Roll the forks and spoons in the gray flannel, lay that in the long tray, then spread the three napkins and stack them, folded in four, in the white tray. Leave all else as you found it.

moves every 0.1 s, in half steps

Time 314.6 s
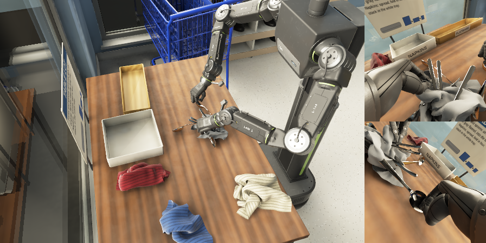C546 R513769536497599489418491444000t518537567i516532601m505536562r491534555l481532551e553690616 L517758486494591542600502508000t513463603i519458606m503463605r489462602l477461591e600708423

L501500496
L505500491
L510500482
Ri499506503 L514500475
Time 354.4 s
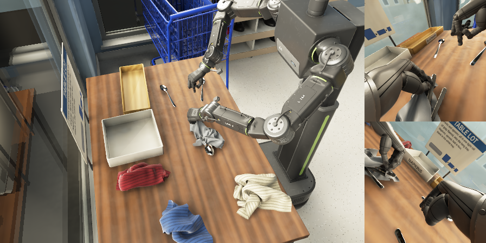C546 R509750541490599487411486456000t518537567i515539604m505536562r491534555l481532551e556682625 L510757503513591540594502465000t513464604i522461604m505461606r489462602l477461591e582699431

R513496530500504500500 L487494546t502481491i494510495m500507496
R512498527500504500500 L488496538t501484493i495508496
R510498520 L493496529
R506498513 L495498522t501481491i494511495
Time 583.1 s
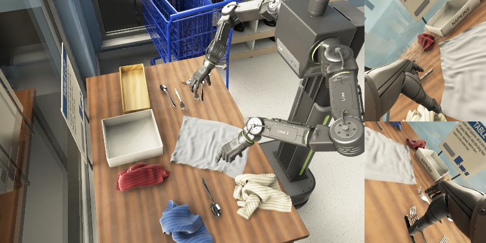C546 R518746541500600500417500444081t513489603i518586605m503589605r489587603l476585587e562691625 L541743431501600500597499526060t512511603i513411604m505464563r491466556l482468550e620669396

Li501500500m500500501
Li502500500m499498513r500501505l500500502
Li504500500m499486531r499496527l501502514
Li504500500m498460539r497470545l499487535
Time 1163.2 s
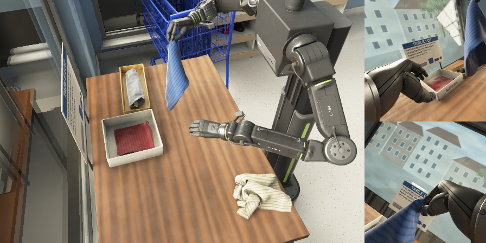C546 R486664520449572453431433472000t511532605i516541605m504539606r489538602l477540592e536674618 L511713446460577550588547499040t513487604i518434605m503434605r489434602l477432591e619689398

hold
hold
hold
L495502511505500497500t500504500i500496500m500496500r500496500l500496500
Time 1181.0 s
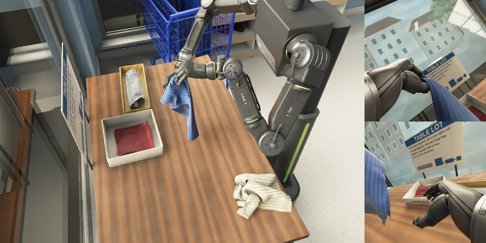C546 R486734524519547414403493475056t513505604i518574605m503573605r489574602l477573592e534673617 L493668468433573516574567506000t512468606i514457605m503460606r489461602l476460592e574707424

hold
hold
hold
hold
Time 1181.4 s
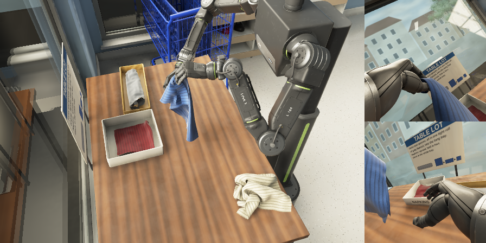C546 R486734524519547414403493475056t513505604i518574605m503573605r489574602l477573592e534673617 L493669468433573516574567506000t512468606i514457605m503460606r489461602l476460592e574707424

hold
hold
hold
hold
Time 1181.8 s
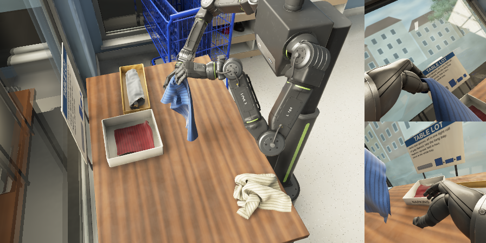C546 R486734524519547414403493475056t513505604i518574605m503573605r489574602l477573592e534673617 L493669468433573516574567506000t512468606i514457605m503460606r489461602l476460592e574707424

hold
hold
hold
hold
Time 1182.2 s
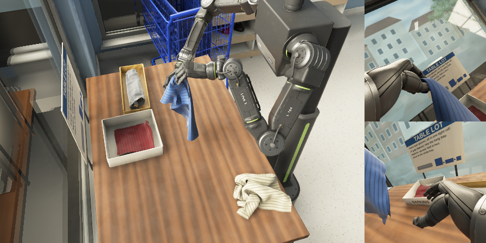C546 R486734524519547414403493475056t513505604i518574605m503573605r489574602l477573592e534673617 L493669468433573516574567506000t512468606i514457605m503460606r489461602l476460592e574707424

hold
hold
hold
hold
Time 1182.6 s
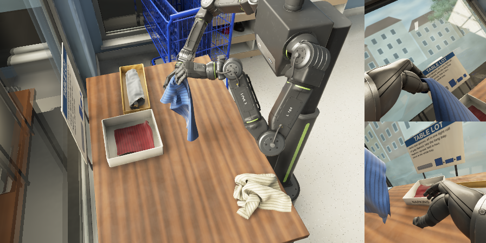C546 R486734524519547414403493475056t513505604i518574605m503573605r489574602l477573592e534673617 L493669468433573516574567506000t512468606i514457605m503460606r489461602l476460592e574707424

hold
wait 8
L501498498494500498500
L501498496488500497500
L500498494481500493500
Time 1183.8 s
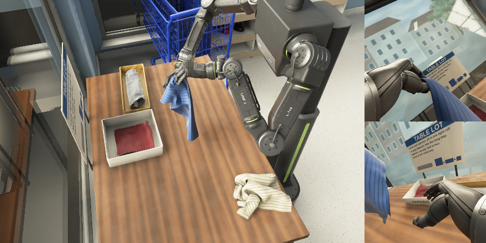C546 R486734524519547414403493475056t513505604i518574605m503573605r489574602l477573592e534673617 L492668468434573514574567504000t512468606i514457605m503460606r489461602l476460592e573707424

L500498494477502492500
L498496493474502491500e470466473
L498496493471502492500e470438442
L498496493469502491500e470398407
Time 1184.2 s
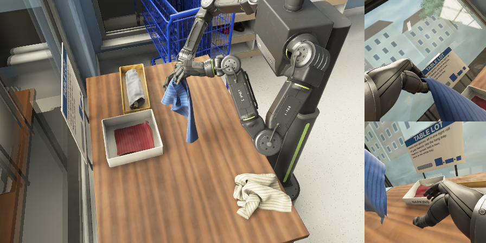C546 R486734524519547414403493475056t513505604i518574605m503573605r489574602l477573592e534673617 L492668467437577505577563495000t512468606i514457605m503460606r489461602l476460592e569701419

L498498491469502491500e472366391
L499498487470502490500e474352399
R502498499 L499498487472502490500e479354419
L499498487472502488500e481364441
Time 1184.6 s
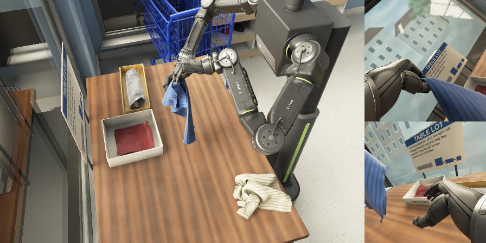C546 R486734524519547414403493475056t513505604i518574605m503573605r489574602l477573592e534673617 L491668465441580490580557482000t512468606i514457605m503460606r489461602l476460592e564679403

L499498489472502488500e483374458
L499498489472502488500e485386471
L501498490472502490500e486394484
L500496492470502490500e483400493
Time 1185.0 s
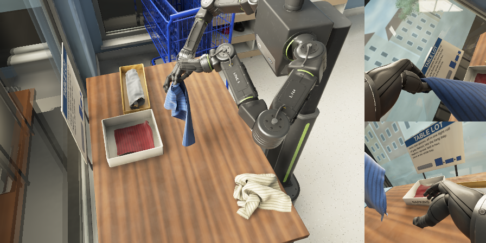C546 R485734524519547414403493475056t513505604i518574605m503573605r489574602l477573592e534673617 L491668463445581477583549473000t512468606i514457605m503460606r489461602l476460592e561659397

L500498492470502490500e487406496
Re502502501 L498498491470502490500e486414505
L498498491472502490500e490416506
L498498491472502490500e489424511
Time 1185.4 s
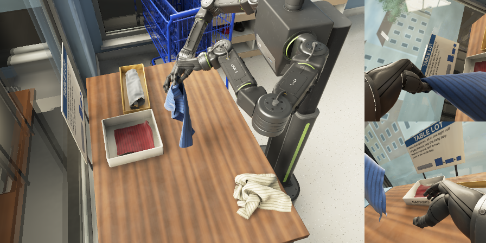C546 R486734524519547414403493475056t513505604i518574605m503573605r489574602l477573592e535673617 L490669461449578464585538464000t512468606i514457605m503460606r489461602l476460592e559645398

L498496491472502490500e490426514
L498496491470502490500e489430518
L500498494472502490500e488438522
L500498494475502491500e491450518
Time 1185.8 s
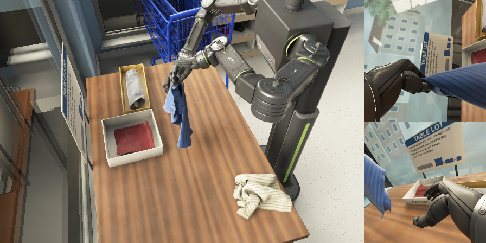C546 R486734524519547414403493475056t513505604i518574605m503573605r489574602l477573592e535673617 L489668460453574451586527457000t512468606i514457605m503460606r489461602l476460592e557633400

L501498496481502495500
L501498496e494478513
L502498499494500498500
hold
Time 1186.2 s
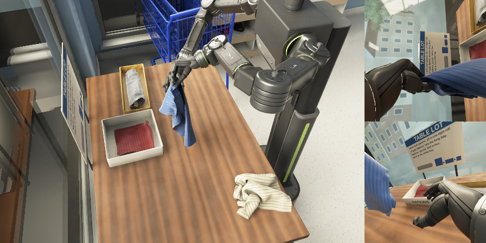C546 R485734524519547414403493475056t513505604i518574605m503573605r489574602l477573592e535673617 L489668459454570445587521455000t512468606i514457605m503460606r489461602l476460592e556628402

hold
hold
hold
hold
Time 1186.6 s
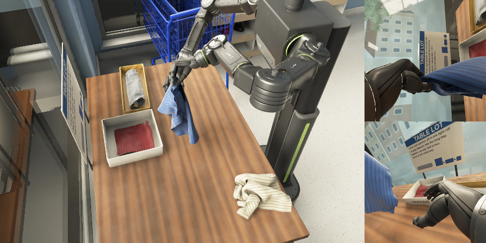C546 R486734524519547414403493475056t513505604i518574605m503573605r489574602l477573592e535673617 L489668459455570445587521455000t512468606i514457605m503460606r489461602l476460592e556628403

hold
B499500500
B491501500
B477503500
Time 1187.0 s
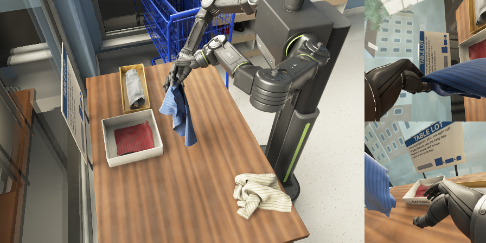C546 R486734524519547414403494475056t513505604i518574605m503573605r489574602l477573592e536673617 L489668459455571445587520455000t512468606i514457605m503460606r489461602l476460592e557628403

B461505499
B449506499
B441507499
B440507499
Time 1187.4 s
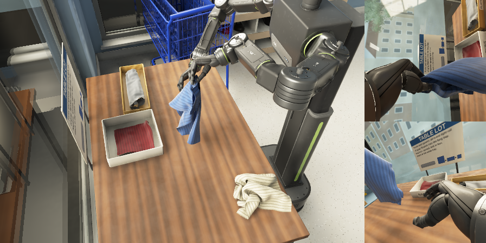C546 R506733526519547414403493475056t513505604i518574605m503573605r489574602l477573592e556673620 L510668461454570445587521455000t512468606i514457605m503460606r489461602l476460592e577627404

B444507499
B453506499
B465505499
B481502499
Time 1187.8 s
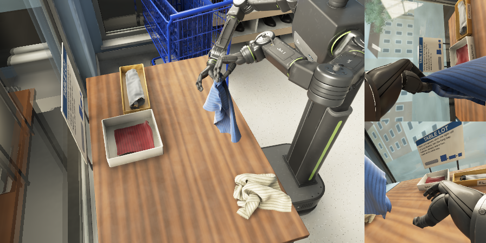C546 R527733528518547414403493476056t513505604i518574605m503573605r489574602l477573592e575673620 L530668463454570445586521454000t512468606i514457605m503460606r489461602l476460592e596628406

hold
hold
hold
hold
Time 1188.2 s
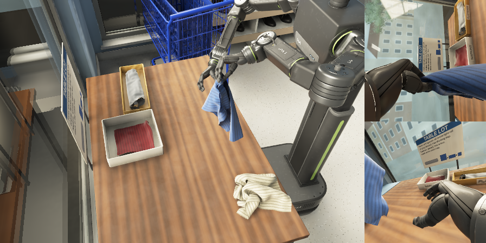C546 R527734528519547414403494476056t513505604i518574605m503573605r489574602l477573592e577673621 L530668463455571446587520454000t512468606i514457605m503460606r489461602l476460592e597628406

hold
hold
hold
hold
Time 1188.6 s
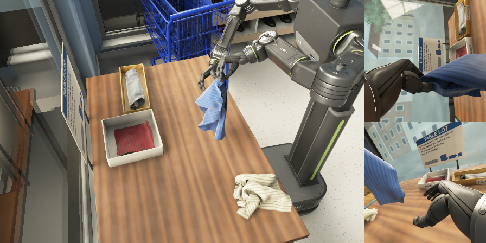C546 R528733528518547414403493476056t513505604i518574605m503573605r489574602l477573592e577673621 L531668463454570446586521454000t512468606i514457605m503460606r489461602l476460592e597628406

hold
hold
hold
hold
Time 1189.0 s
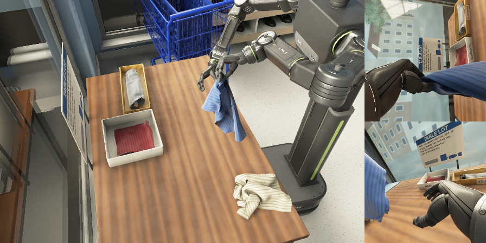C546 R527734528519547414403493476056t513505604i518574605m503573605r489574602l477573592e577673621 L530668463454570446587521454000t512468606i514457605m503460606r489461602l476460592e597628406

hold
hold
hold
hold
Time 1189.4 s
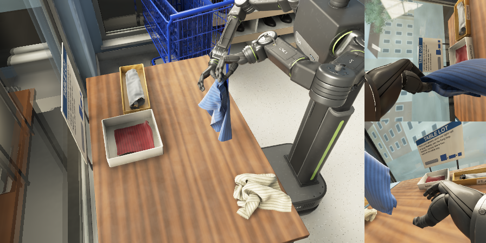C546 R527734528519547414403493476056t513505604i518574605m503573605r489574602l477573592e577673621 L531668463454570446587521454000t512468606i514457605m503460606r489461602l476460592e597628406

hold
hold
hold
hold
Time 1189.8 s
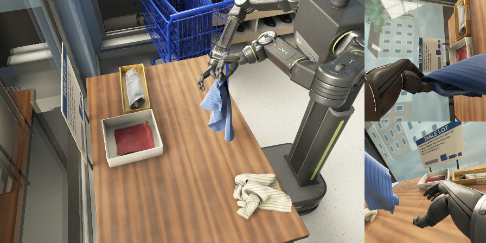C546 R527734528519547414403493476056t513505604i518574605m503573605r489574602l477573592e577673621 L531668463454570446586521454000t512468606i514457605m503460606r489461602l476460592e597628406

hold
hold
hold
hold
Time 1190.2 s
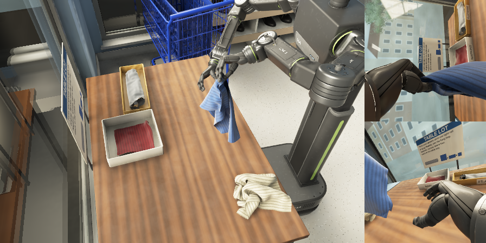C546 R527734528519547414403493476056t513505604i518574605m503573605r489574602l477573592e577673621 L531668463454570446586521454000t512468606i514457605m503460606r489461602l476460592e597628406

hold
hold
hold
hold
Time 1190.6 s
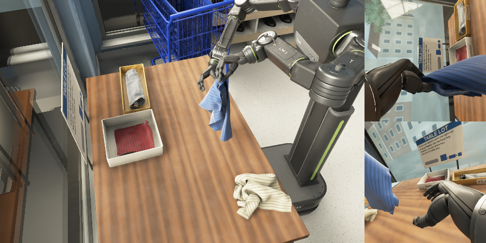C546 R527734528519547414403493476056t513505604i518574605m503573605r489574602l477573592e577673621 L531668463454570446586521454000t512468606i514457605m503460606r489461602l476460592e597628406

hold
hold
hold
hold
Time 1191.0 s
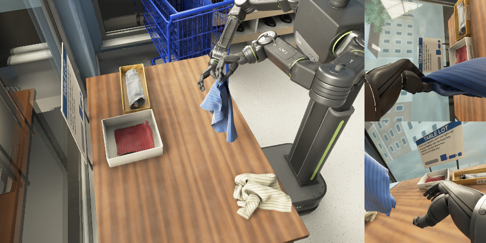C546 R527734528519547414403493476056t513505604i518574605m503573605r489574602l477573592e577673621 L531668463454570446586521454000t512468606i514457605m503460606r489461602l476460592e597628406

hold
hold
hold
hold
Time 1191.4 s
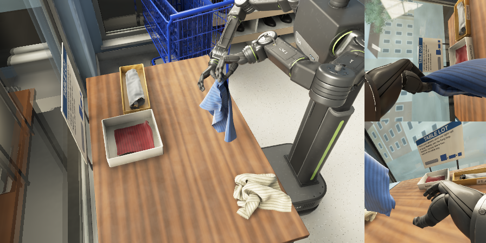C546 R527734528519547414403493476056t513505604i518574605m503573605r489574602l477573592e577673621 L531668463454570446586521454000t512468606i514457605m503460606r489461602l476460592e597628406

hold
hold
hold
hold
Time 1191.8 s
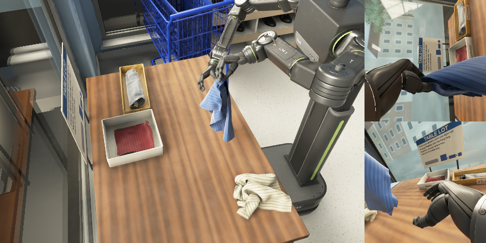C546 R527734528519547414403493476056t513505604i518574605m503573605r489574602l477573592e577673621 L531668463454570446586521454000t512468606i514457605m503460606r489461602l476460592e597628406

hold
hold
hold
hold
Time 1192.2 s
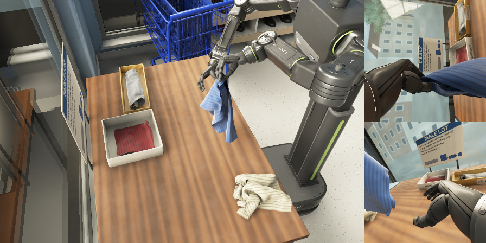C546 R527734528519547414403493476056t513505604i518574605m503573605r489574602l477573592e577673621 L531668463454570446586521454000t512468606i514457605m503460606r489461602l476460592e597628406

hold
hold
hold
hold
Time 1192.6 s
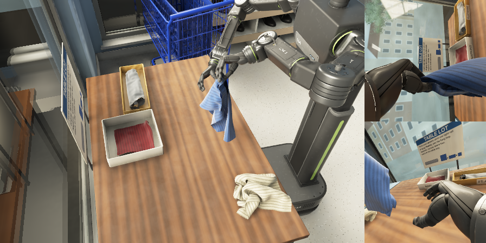C546 R527734528519547414403493476056t513505604i518574605m503573605r489574602l477573592e577673621 L531668463454570446586521454000t512468606i514457605m503460606r489461602l476460592e597628406

hold
hold
hold
hold
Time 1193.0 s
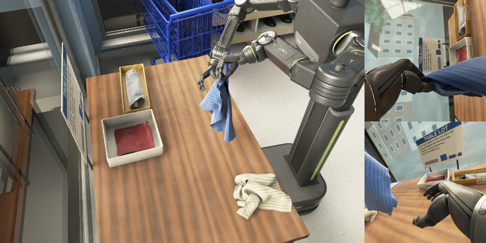C546 R527734528519547414403493476056t513505604i518574605m503573605r489574602l477573592e577673621 L531668463454570446586521454000t512468606i514457605m503460606r489461602l476460592e597628406

hold
hold
hold
hold
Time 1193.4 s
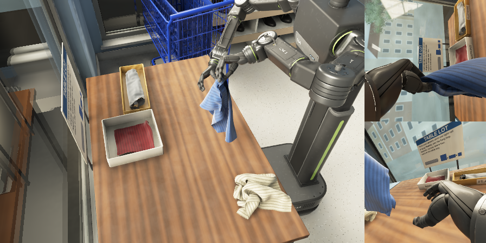C546 R527734528519547414403493476056t513505604i518574605m503573605r489574602l477573592e577673621 L531668463454570446586521454000t512468606i514457605m503460606r489461602l476460592e597628406

hold
hold
hold
hold
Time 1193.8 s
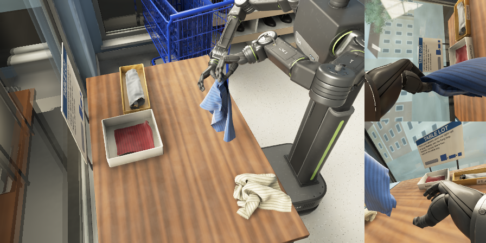C546 R527734528519547414403493476056t513505604i518574605m503573605r489574602l477573592e577673621 L531668463454570446586521454000t512468606i514457605m503460606r489461602l476460592e597628406

hold
hold
hold
hold
hold
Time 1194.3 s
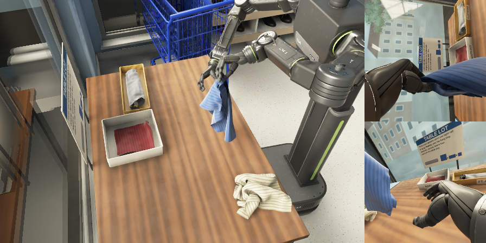C546 R527734528519547414403493476056t513505604i518574605m503573605r489574602l477573592e577673621 L531668463454570446586521454000t512468606i514457605m503460606r489461602l476460592e597628406

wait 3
R504498501502500501500 L504500499506500502500
R506496502504500501500 L508502502512498503500e505498497
R508496502509500505500 L510504503521498506500e511506489
R510494503511502505500 L514506504528498510500e517514484
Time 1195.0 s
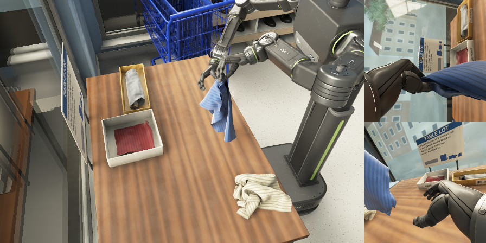C546 R528733529518550415403493475056t513505604i518574605m503573605r489574602l477573592e578673622 L531669464453573451586526457000t512468606i514457605m503460606r489461602l476460592e598628406

R510494503515502506500 L514510504534496511500
R509494505515502506500 L515512504536496512500
R510492503515500506500 L515512504539496510500
R512492503515500506500 L515512504539496510500
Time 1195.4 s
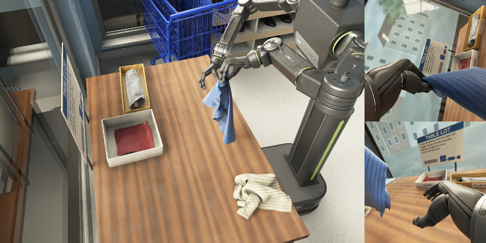C546 R529733530516557419403492476056t513505604i518574605m503573605r489574602l477573592e582676624 L533671465450579466585539466000t512468606i514457605m503460606r489461602l476460592e601632402

R512494503515500506500 L515512504538498512500
R512494503515500506500 L515512504536496512500
R511494505515502506500 L515512504536496512500
R509492505515502506500 L514512504539496510500e523530483
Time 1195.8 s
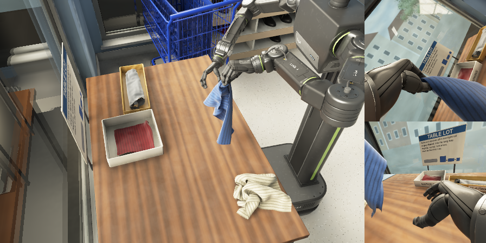C546 R530732530513565425404491475056t513505604i518574605m503573605r489574602l477573592e588680625 L535673466445582482583551477000t512468606i514457605m503460606r489461602l476460592e605639398

R509494505515502506500 L513512506538498512500
R509494505515502506500 L515514506538498512500
R511494505515500506500 L515514506536496512500
R511494505515500504500 L515514504537496510500
